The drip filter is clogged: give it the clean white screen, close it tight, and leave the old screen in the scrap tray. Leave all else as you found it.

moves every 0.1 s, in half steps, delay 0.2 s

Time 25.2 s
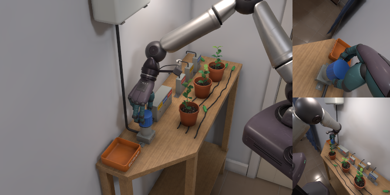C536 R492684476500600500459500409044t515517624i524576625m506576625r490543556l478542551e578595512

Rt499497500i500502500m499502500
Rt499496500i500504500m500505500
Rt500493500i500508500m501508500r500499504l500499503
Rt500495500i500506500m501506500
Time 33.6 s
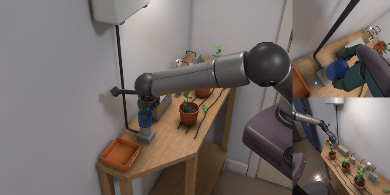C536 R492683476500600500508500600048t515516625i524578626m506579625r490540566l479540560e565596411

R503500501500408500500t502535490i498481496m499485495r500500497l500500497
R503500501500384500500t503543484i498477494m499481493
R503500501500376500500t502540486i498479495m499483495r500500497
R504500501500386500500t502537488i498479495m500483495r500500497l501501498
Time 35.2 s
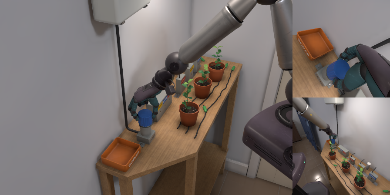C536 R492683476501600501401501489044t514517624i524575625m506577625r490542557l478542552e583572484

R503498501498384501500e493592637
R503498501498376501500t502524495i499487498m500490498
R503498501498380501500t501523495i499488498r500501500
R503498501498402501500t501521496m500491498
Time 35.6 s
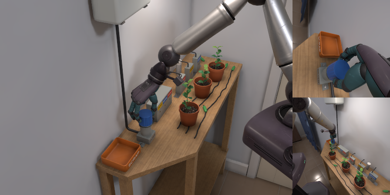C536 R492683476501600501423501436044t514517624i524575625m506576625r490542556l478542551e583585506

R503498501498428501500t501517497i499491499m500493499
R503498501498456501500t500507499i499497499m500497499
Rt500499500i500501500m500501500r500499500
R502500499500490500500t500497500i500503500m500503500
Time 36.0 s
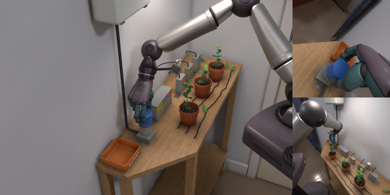C536 R492683476500600500467500405045t515517624i524575626m506577625r490543556l478542551e577596513

Rt499496500i500504500m500505500
Rt500493500i500507500m500508500r500499504l500499501
Rt500495500m500504500l501498505
Rt500498500i500503500r500497505l500499504
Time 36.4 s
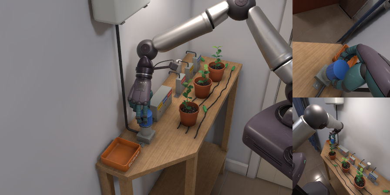C536 R492683476500600500474500403052t514513624i524579625m506581625r490542556l478541551e576597513

R503498501500502500500t500501500r500499505l500499503
R503498501500516500500r500500504l500500502
R503498501500532500500r500501503
R504496499500562500500r500500502l501500502
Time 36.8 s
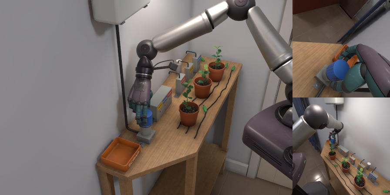C536 R492683476500600500474500404059t515510624i524584626m506584625r490540563l478540555e576597513

R503498497500586500500i499500500r500500502
R503498497500612500500l500500502
R504500499500624500500l500500502
R504498501501618502500
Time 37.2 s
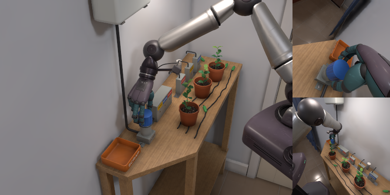C536 R492683476501600500440500420059t515510624i524584625m506584625r490540566l479540557e583587508

R504498501501600502500
R503496501503586501500
R502496499503576501500e481454359
R502494499503568501500
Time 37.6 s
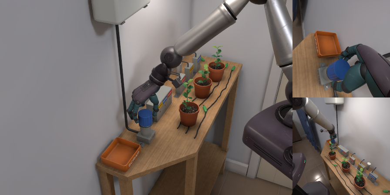C536 R492684476501600499403501474059t515510624i523584625m506584625r490541566l479540559e584573487

R502496499501562502500
R502496499501558502500e480492362
R502498499500556500500
R502496499502558499500e480512362
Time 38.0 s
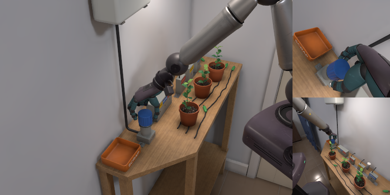C536 R492684476500600499401500515059t515510624i523584625m506584625r490541566l479540559e580569464

R502498499502564499500
R501496497502570499500e480532362
R501498497502572499500
R502498499502586499500e477556373
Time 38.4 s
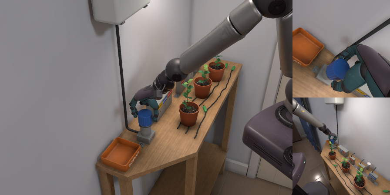C536 R492684476500600499412501548059t515510624i523584625m506584625r490541566l479540559e577571441

R501498502502608499500e464574373
R500498500504622499500
R501498497504622499500t500501500i500499500m500499500
R503500497502604499500t500512500i500488500m500488500
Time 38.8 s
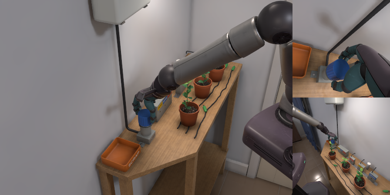C536 R492683476500600499450501586059t515510624i523584625m506584625r490541566l479540559e572582420

R504500499500580500500t501512499i500495499m500495499r500500499
R504502501499542498500t500504500i500496500m500496500r500499500
R504500501499500498500t501507499i500495499m500496499
R503498501499458498500t502523495i499486498m500487497r500500498l500500498
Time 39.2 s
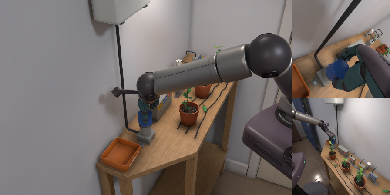C536 R492683476499600500506500600047t515517624i524578625m506579625r490540566l479540559e565593413

R503498501500422500500t504539487i498479495m499480494r500500497
R503498501500396500500t503542485i498478495m499479493r500500497l501500497
R503498501500378500500t503543484i498477494m500479493r500500497
R504498501500380500500r500500497l501501498
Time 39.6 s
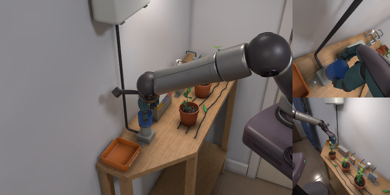C536 R492683476500600500481500598043t516518624i524576625m505576625r490540564l478540557e570585417

R503498501500396500500r500500497l500500498
R502498499501412502500t503539486i497479495m500481494r500500497l500500498
R502498499501422502500t502533490i497482496m499484495l500500498e521460634
R502498499499428503500t502529492i497484497m499485496r500501497l500501498e521470634
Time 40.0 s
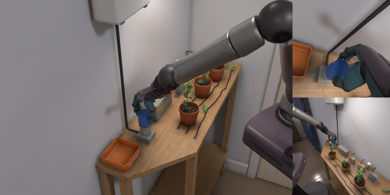C536 R492683476501600500424501565043t515518624i525576625m506576625r490540560l479540555e577573436

R502498499498436501500t501527493i497486498m500486497l500501498
R502498499500440500500t501526494m501487497l500501498
R502498499500442500500t501525494i498486498r499501499
R502498499500442500500l500501499e521510634
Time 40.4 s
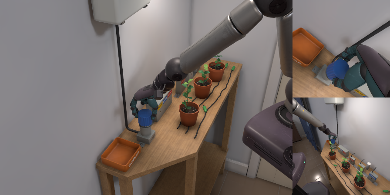C536 R492683476501600500404501529044t515518624i524576625m506577625r491541557l479541552e580569459

R504498501498436501500t502528493i498485497m500486496r499501499e520522638
R504498499498430501500t502531492i498484497m500485496r500502499
R504496499498424501500t502533490i498482496m500484495
R502496499498414501500t503534490m500483495
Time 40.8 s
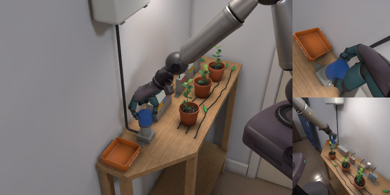C536 R492683476501600501400501494044t515518624i524576625m506577625r490541556l478542551e584571482

R502496499498394501500e500584640
R502494499498380501500
R502494499498376501500
R502494499498392501500t503532491i497484497m500484496
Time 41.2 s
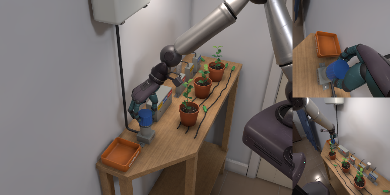C536 R492683476501600501417501444044t514518624i525576625m506576625r490543556l478542551e585584505

R504494499500416500500
R504498499500442500500t503530492i497485497m500486496
Rt503529492
Ri498485497
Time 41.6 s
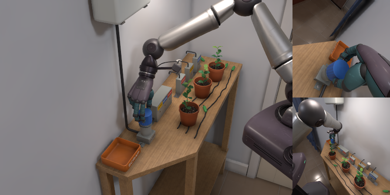C536 R492682476500600500464500407044t514517624i524576626m506576625r490543556l478542551e578596514

Rt503528493
Rt503529493
R502498499500500500500
R502492499500502500500
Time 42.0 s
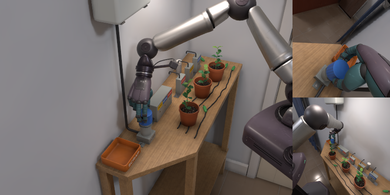C536 R492682476500600500473500404044t515517624i524576626m507576625r490543556l478542551e577597514

R504478499500510500500
R504462499500518500500
R504450501500526500500
R508452498500530500500
R517462493500532500500
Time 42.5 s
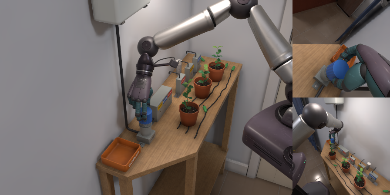C536 R492678476500600500467500406044t515517624i524576626m507576625r490543556l478542551e580593512

R531476484500536500500t503530492
R545490475500542500500
R555500468500546500500
R563504466501548502500t503531491i498484496m500485495
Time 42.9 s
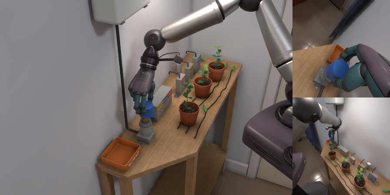C536 R494672475500600500449500414044t515517624i524576626m507576625r490543556l478542551e588585508

R563508466501548502500
R559512467500548500500
R550524472500548500500t504533491i497484497
R538538480500550500500t504534490m499484495
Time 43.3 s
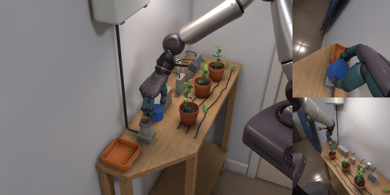C536 R504673469500600500427500432044t515517624i525575625m507576625r490543556l478542551e598574500

R527550485500550500500i497483496
R520558490500548500500t503533490
R518562490500548500500
R518562490500548500500
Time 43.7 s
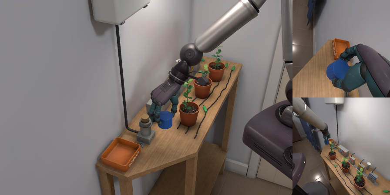C536 R510680465500600500410500456044t516517624i524576625m505576625r490543556l478542551e598570491

R518562490500548500500t502532491m501485495
R516560491501548502500
R515558493503544501500
R513554494503538501500i498484497m500485496
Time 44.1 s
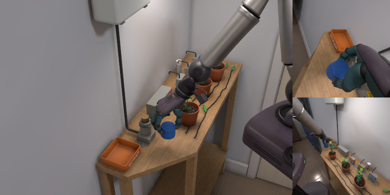C536 R513691464501600499401500483044t516517624i524576625m506576625r490543556l478542551e589569482

R511548496502528499500t502531492
R508542498
R506530500t501517497i499491499m500492498
R504518499t500502500i500499500m500499500
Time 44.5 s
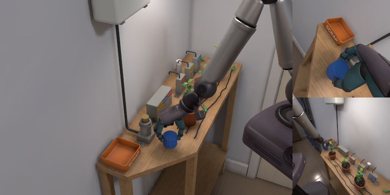C536 R514701463500600500400500505044t515517624i524576625m506576625r490543556l478542551e580571475

Rt500498500i500502500m500502500
Rt500497500i500504500m500504500
Rt500491500i500509500m500509500r500499502l500499501
Rt500489500i500511500m501512500r500498504l500498504
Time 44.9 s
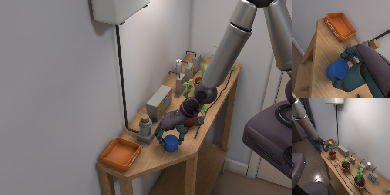C536 R515704463500600500400500506048t515515625i524578626m506578625r490543556l478542551e578573476

Rt500493500i500506500m500506500r500499503l501497504
Rt500498500r500499506l501499505
R503490501t500501500m500498500
R503472501r500499504l500500503
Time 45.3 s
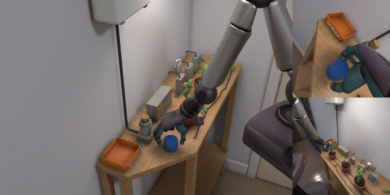C536 R514704463500600500400500506067t515505625i524587626m506588625r490541559l478539555e578573476

R503450501497504503500t500501500r500499503
R504436501492512507500r500500502l500500502
R505436503485520511500r500500502
R505446503479526515500
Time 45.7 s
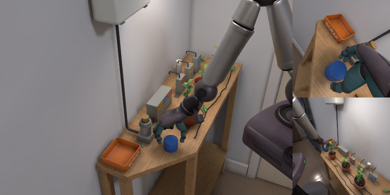C536 R514699463499600499400500507065t515507625i524587626m506586626r490540565l478539558e584569474

R506456505476530516500
R505466503476530516500
R505472503479526515500
R504480501485520511500
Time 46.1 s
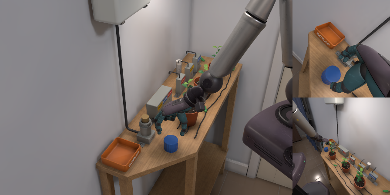C536 R515690463490599488403493523065t515507625i524587626m506586626r490540566l478540559e593566476

R504486501490514507500
hold
hold
R503498501
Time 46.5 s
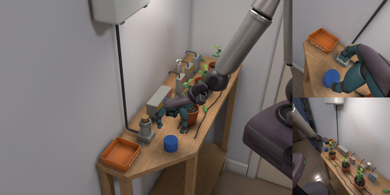C536 R515686463482597481407490534065t515507625i524587626m506586626r490540566l478540559e596566478

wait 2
R502498499
Rt500497500i498505500m499491498
Rt500490500i495512500m499473484
Rt500484499i494516499m499460462
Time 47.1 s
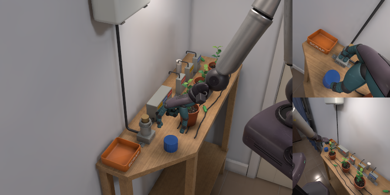C536 R515686463482596481407490535065t515506625i524588626m506584625r490540566l478540559e596566478

Rt500484498i493513498m501469455
Rm501485466
hold
hold
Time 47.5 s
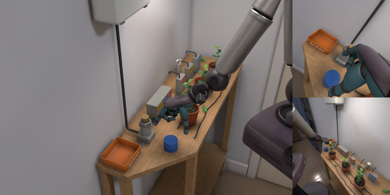C536 R515686463482596481407490535071t515489623i516605624m506544579r490540566l478540559e596565478

hold
hold
R499496503497504503500t500516502i500490502
R495494506494510506500t500517502i500489502
R490492509488516510500t500515501i500487501
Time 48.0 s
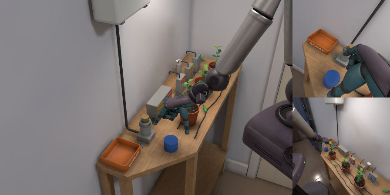C536 R514686463482596480407489535068t515491624i515603625m506543575r490540566l478540559e596566478

R485490513483520512500t500511500i500490500
R482486516479524515500t500511500i500490500
R478484517478528515500t500512500i500490500
R478484517478530515500t500504500i500490500e495516537
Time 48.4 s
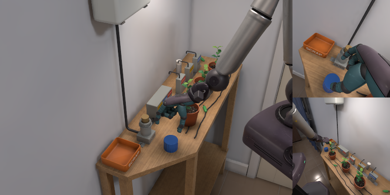C536 R511685465473593475412487546041t515509625i515587626m506543575r490540566l478540559e596567483

R478486517478530515500t500502500i500496500e493516538
R478486517478528517500t500502500i500496500e492518536
R480486517478528517500e491516530
R480486517478528517500t500501499i500496499m500500499e490516528
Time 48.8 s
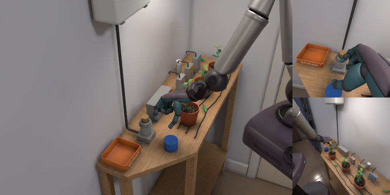C536 R507682468460586469423487562031t515515625i515579626m506543575r490540566l478540559e595569489

R480484517478530515500t500506499i500492499m500500498r500500498l501500499e488516529
R481486519478530515500t500501500i500500499m500501500r499500500l501499500e488518529
R484488522478530515500i500502500r500500501e488520529
R487490525478528517500t500498500m500500501r500500501e489522531
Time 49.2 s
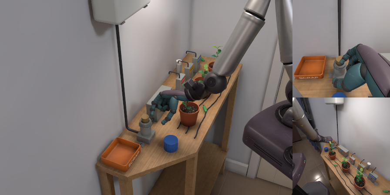C536 R502679471446577466436489576023t515520624i515573625m506543573r490540565l479539559e593572493

R489490526478528517500
R492492528478528517500
R491496526479526515500
R487508519485520511500
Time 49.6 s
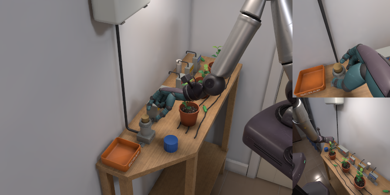C536 R499678475434567467451495587027t515518624i515576625m506543574r490540566l479539559e591576498

R484520509488516508500t500505500i500496500
R482530502
R480534496497506503500t500505500i500496500
R481532493t500504500i500496500
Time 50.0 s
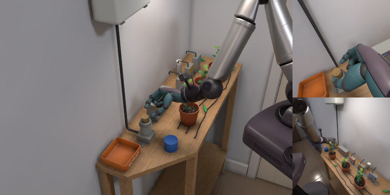C536 R496680478427560469461500592023t515521624i515573625m506543574r490540566l479539559e586581504

R485528492t500503500i500496500
R492516494t500503500i500496500
R497508497500498500500t500503500i500496500
Rt500503500i500496500
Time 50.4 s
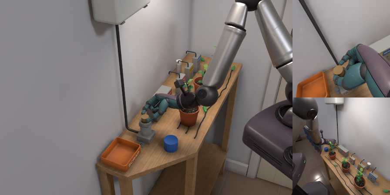C536 R493685477426560469461500592017t515525624i516569625m506543574r490540566l479539559e580587506

Rt500503500i500496500
Rt500499500i499500500
Rt500504499i500496499m500500499r500500499
Rt500510498i501491498m500500497r500500497l500500498
R504494499t501513497i502488497l501500497
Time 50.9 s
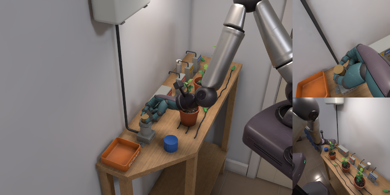C536 R493685477426560469461500592014t515526624i515567626m506543574r490540566l479539559e580588506

R504478499m500500497r500500497
R504458499t501512497i502487497m500500497r500500497l501501497
R502438499m500500497r500500497
R502428499m500500497r500500497l500500498
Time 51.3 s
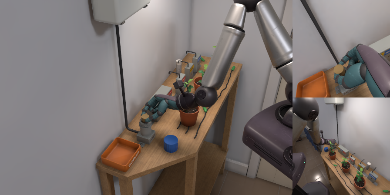C536 R493684477426560469461500592012t515528624i516566625m506543571r490540563l480539557e582585505

R499424498i501488496m500500497r500500497l500500498
R495430491500502500500
R473454469500506500500m500500497r500501497l500501498
R450484440500510500500
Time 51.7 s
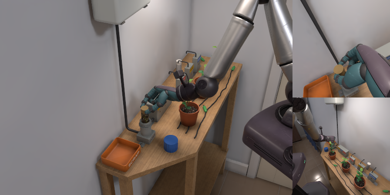C536 R492672476426560469461500592012t515528624i516565625m506543567r490540559l479539554e591575497

R426508416500514500500e399540477
R415522403500516500500t501513497m500501498r499501499l500501499
R417530402500518500500
R426536412500518500500
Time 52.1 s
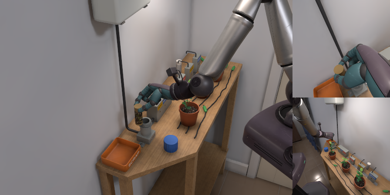C536 R483669467425560473466500594012t515528624i515565625m506544565r491541557l479540552e578579491

R451540438502514499500m500501499r500502499l500501499
R474542464503510501500
R492530488501506502500
hold
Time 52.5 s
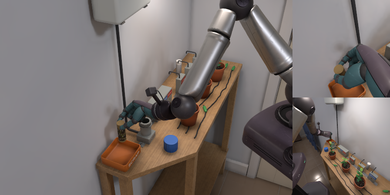C536 R471676453423560481475500597012t515528624i515565625m506545563r490542556l478542551e561589485

hold
hold
hold
hold
